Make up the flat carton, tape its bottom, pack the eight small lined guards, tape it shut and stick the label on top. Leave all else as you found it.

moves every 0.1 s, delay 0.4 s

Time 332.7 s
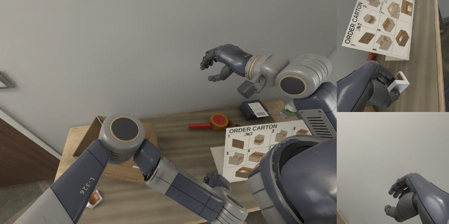C550 R531572347467582547453443567025t515526624i521567626m504566625r487567621l473569609e612590268 L538657279473596505439486422010t515466623i521441625m504441625r487445621l472444610e472576288 E480550

L475457512500497501500e471475504
L473460512500496501500e470477502
L471465513500496501500e465478501
L468471515500496500500e462481498
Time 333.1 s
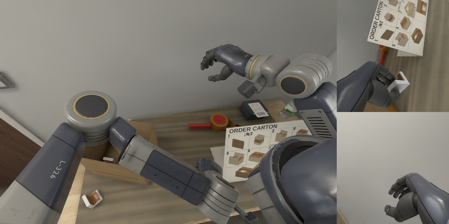C550 R531572347467582547453443567025t515526624i521567626m504566625r487567621l473569609e612590268 L528637284473596503443487419009t515466624i521441625m504442625r487445621l472444610e459563293 E480550

L465478517500495500500e459485496
L461485518500495501500e459490493
L458491520500494501500e457492490
L455496522500493500500e454495486
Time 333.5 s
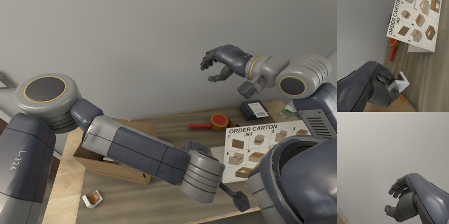C550 R531572347467582547453443567025t515526624i521567626m504566625r487567621l473569609e612591268 L516621290473596502448487416009t514466624i521441625m504442625r487445621l472444610e445554294 E480550

L454499522500493500500e454499484
L454501522500494500500e457500481
L454501522500494501500e460499479
L454503522500494501500e462500477
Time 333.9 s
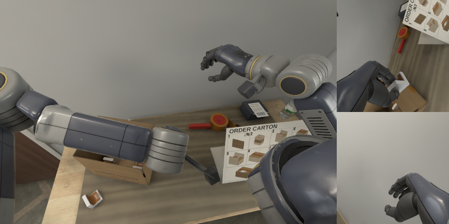C550 R532572347467582547453443567025t515526624i521567626m504566625r487567621l473569609e612591268 L501615298472596500454486412009t514465624i521441625m504442625r487445621l472444610e427548291 E480550

L455505522500494500500e465502476
L455508522500493500500e470504477
L455509522501493500500e472506477
L455511522501494500500e476506478
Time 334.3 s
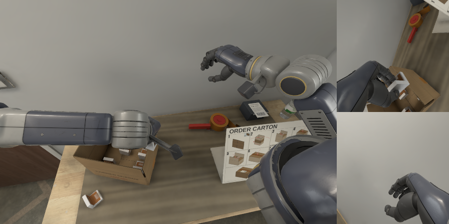C550 R532572347467582547453443567025t515526624i521567626m504566625r487567621l473569609e612591267 L479616309472596496464486408009t514465624i521441625m504442625r487445621l472444610e407548283 E480550

L455513521500494500500e480507480
L455513521500494500500i500507498m500504499l500501500e484506482
L458512520501494500500
L475507512
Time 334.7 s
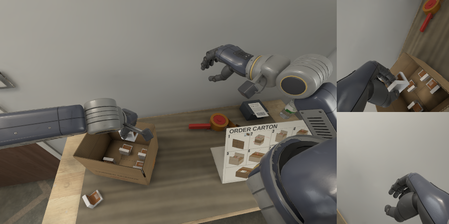C550 R532572347467582547453443567025t515526624i521567626m504566625r487567621l473569609e612591268 L459620320473596494473486405009t514465624i521441625m504442625r487445621l472444610e394549272 E480550

L492502503
hold
hold
L500499498
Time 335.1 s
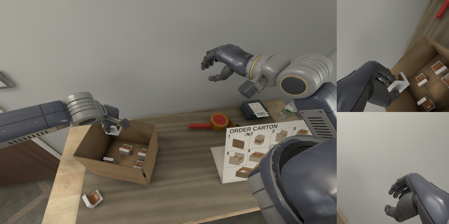C550 R532572347467582547453443567025t515526624i521567626m504566625r487567621l473569609e612590268 L442624328474596491481486403009t514466624i521442625m504442625r487445621l472445610e386552264 E480550

hold
L496510501
L491529504
L488543507e500524503
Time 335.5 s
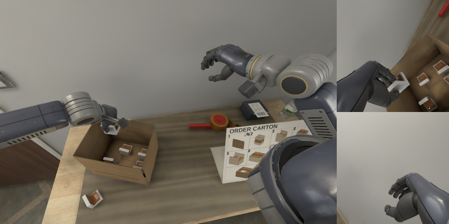C550 R532572347467582547453443567025t515526624i521567626m504566625r487567621l473569609e612590268 L440625329474596492482486403008t514466624i521442625m504442625r487445621l472445610e386552263 E480550

L486547508e503527503
L486547507500500500500e502528501
L486547506e504527502
L487546507
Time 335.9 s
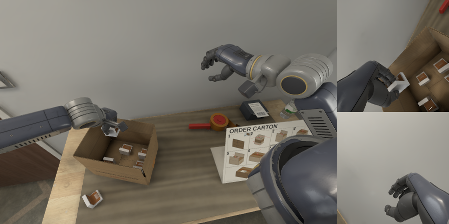C550 R532572347467582547453443567025t515526624i521567626m504566625r487567621l473569609e612590268 L438634331474596491482486403008t514466624i521442625m504442625r487445621l472445610e385556264 E480550

L487546508t501491497
L488544506e508527501
L491539503e509522503
L495533501
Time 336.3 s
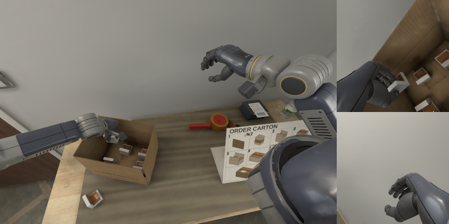C550 R532572347467582547453443567025t515526624i521567626m504566625r487567621l473569609e612591267 L432652334474596491482486403008t514466624i521442625m504442625r487445621l472445610e387568264 E480550

L498529500
L499526499
L500526499
L500520499
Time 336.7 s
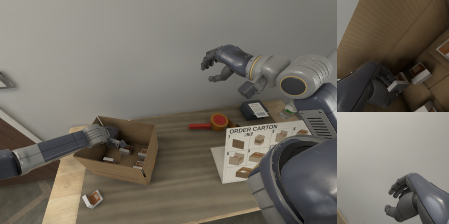C550 R532572347467582547453443567025t515526624i521567626m504566625r487567621l473569609e612591267 L427674337474596491482486403008t515466624i521442625m504442625r487445621l472445610e390579265 E480550

L500509499
hold
hold
Lt500493498i499504499m500502499
